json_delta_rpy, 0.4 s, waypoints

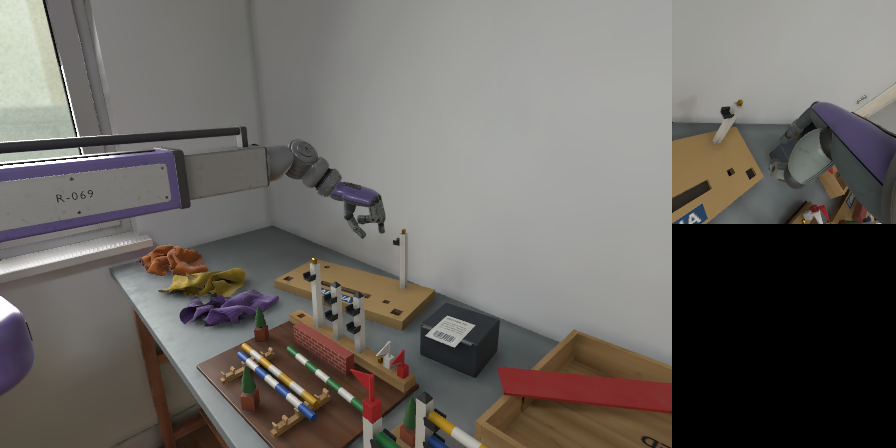R 758 -243 222, 15 -17 -97, 50 -84 22, 12, tips 15 26 122, 15 70 123, 6 36 87, -9 31 78, -18 32 70. Base. Camera 26 -688 512, 76 57 -30, 59 -81 -4

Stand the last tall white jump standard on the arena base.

{"arm": {"position": {"x": -85.7, "y": 34.1, "z": -0.5}, "rotation": {"roll": 2.8, "pitch": -2.0, "yaw": -26.2}, "thumb": {"thumb_x": 0.1, "thumb_y": 0.4, "thumb_z": 0.1}, "index": {"index_x": 0.3, "index_y": 0.1, "index_z": 0.0}, "middle": {"middle_x": 0.0, "middle_y": 0.1, "middle_z": 0.2}, "ring": {"ring_x": 0.0, "ring_y": -0.1, "ring_z": -1.1}, "little": {"little_x": 0.2, "little_y": 0.1, "little_z": 0.4}}, "base": {"forward": 0.0, "left": 0.1, "turn_left": 0.0}}
